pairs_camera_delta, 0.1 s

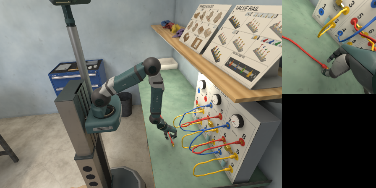R 215 320 1110, 6 87 49, 99 -9 4, 16, tips 15 25 124, 15 69 125, 7 43 75. Base. Camera 909, -6 -85 -52

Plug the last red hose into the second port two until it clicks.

position x=+11 y=+10 z=+19 rotation rx=-0.1 ry=-1.3 rz=-0.8 grip=-5 thumb thumb_x=+0 thumb_y=+4 thumb_z=+0 index index_x=+0 index_y=-3 index_z=+0 middle middle_x=+0 middle_y=+0 middle_z=+0 | base forward=+0 left=+0 turn_left=+0.0
